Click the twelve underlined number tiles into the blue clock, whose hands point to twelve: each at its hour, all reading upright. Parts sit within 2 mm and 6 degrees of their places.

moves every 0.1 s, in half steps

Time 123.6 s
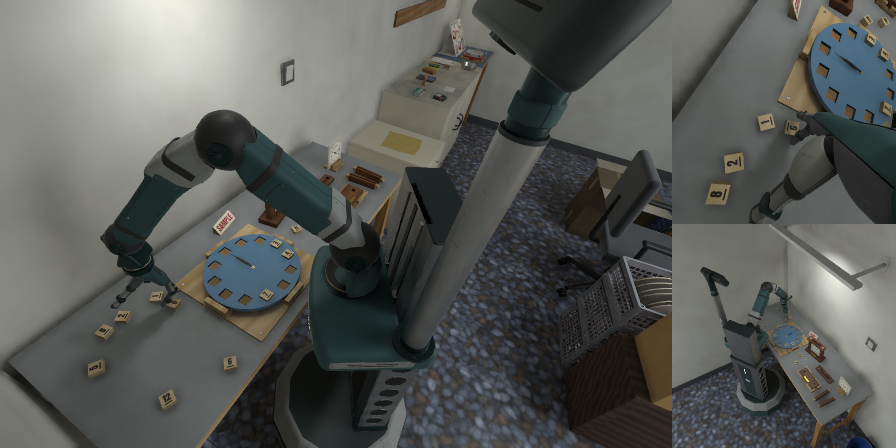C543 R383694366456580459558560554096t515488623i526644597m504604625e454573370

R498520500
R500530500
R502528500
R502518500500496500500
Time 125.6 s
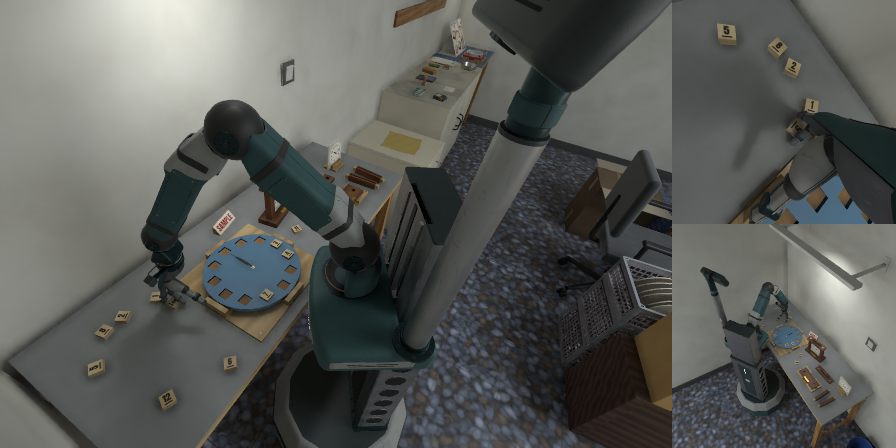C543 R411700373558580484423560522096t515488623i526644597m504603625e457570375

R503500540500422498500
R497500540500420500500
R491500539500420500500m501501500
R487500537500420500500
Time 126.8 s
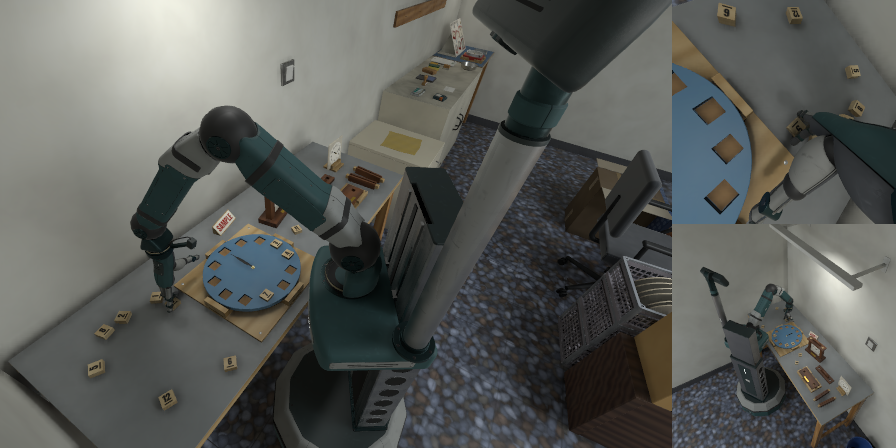C543 R402700393524580555469560426096t515488623i527645595m503605625e453575379

Ri500499501m502501500
Rm503500500
R500500500i500502497m504499499
R500490500i501505493
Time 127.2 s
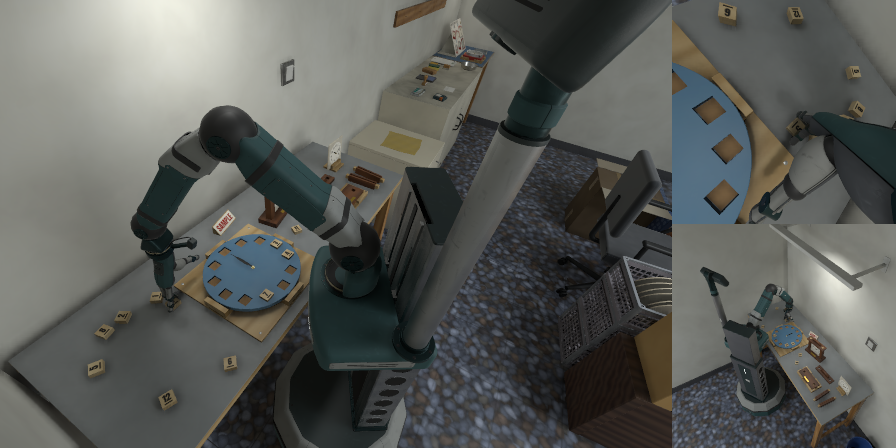C543 R402700393523580555469560426096t515488623i527644597m505604625e453575379

R500474500
R502446500i500503496m498500500
R504426496i500499501
R511434479500502500500i499497503
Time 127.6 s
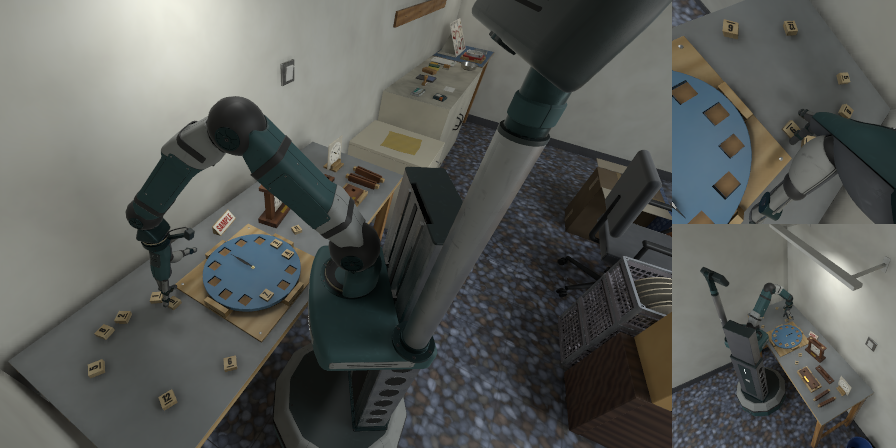C543 R402690393523580555469560426096t515488623i527647593m505604625e459569378

R519456459
R531478432i500501499
R542494409
R547500397
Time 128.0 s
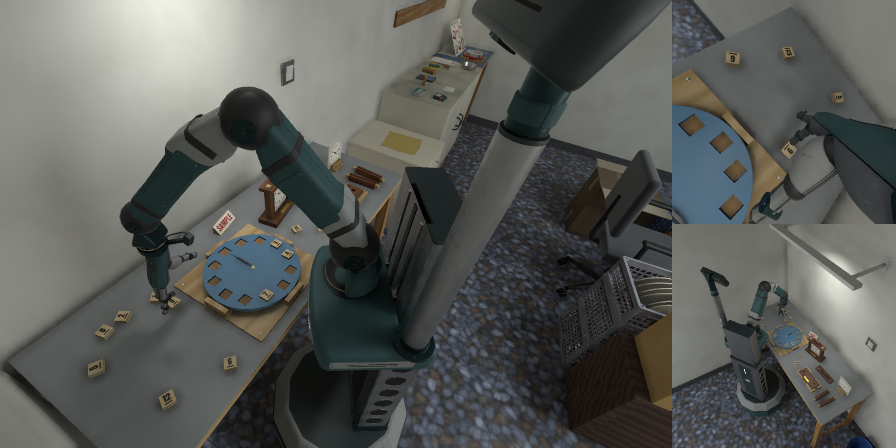C543 R408684378524580555468560427096t515488623i526644597m505604625e465563371

R549500394i501500500
R549500394500498498500i500499501
R551500394
R549500392500496500500i500499501
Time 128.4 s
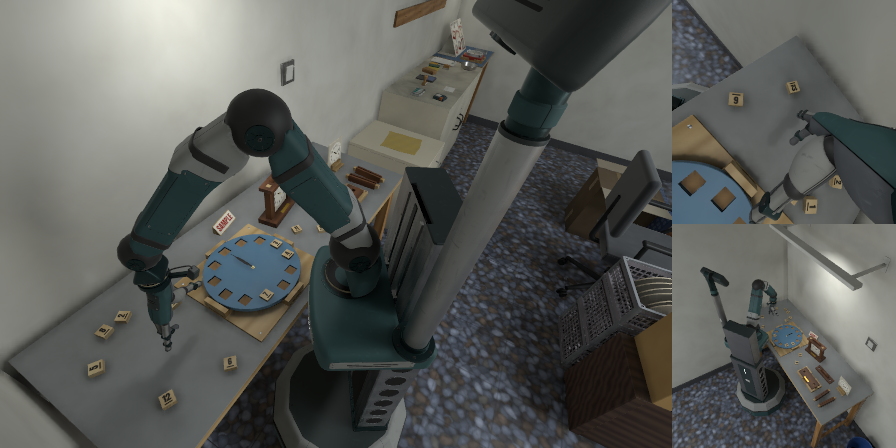C543 R419683355523580556470560426096t515488623i527644597m505604625e471560361

R549502392500496500500i500499501
R549502392500496500500
R547500395500494500500
R542500405500494500500
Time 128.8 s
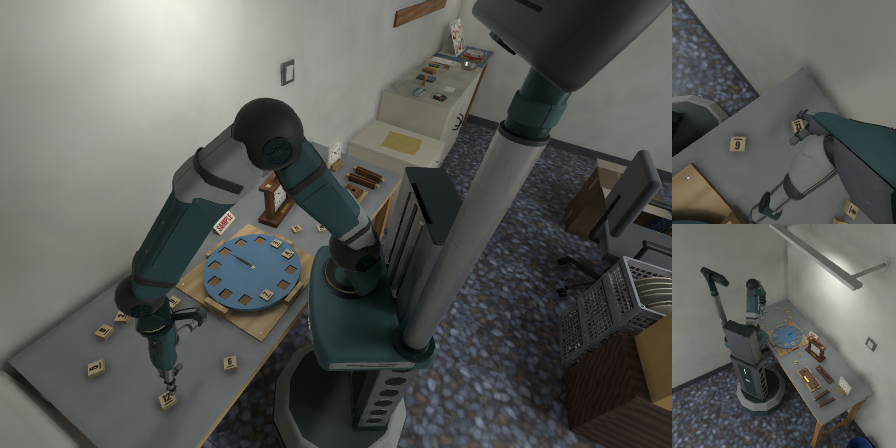C543 R429683331521580557473560425096t515488623i527643598m505604625e476559351

R535500421
R523500448
R512500473
R503500490500498500500
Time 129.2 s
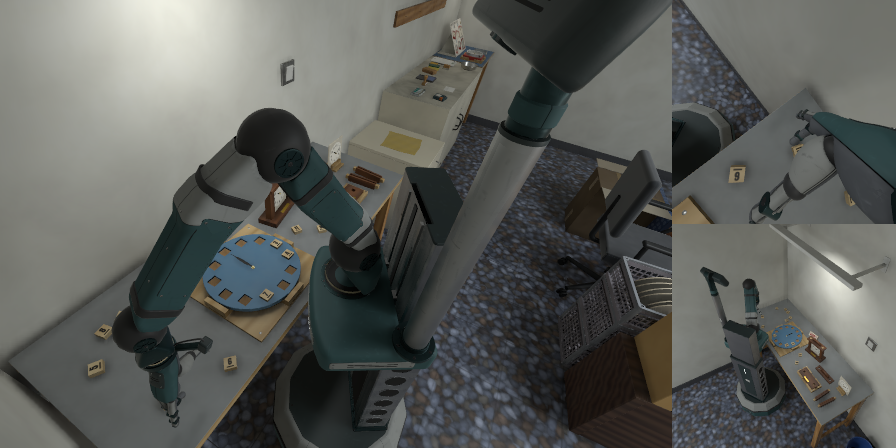C543 R435683319520580557474560425096t515488623i527643598m505604625e478559345

hold
hold
hold
B500500498
B500500492
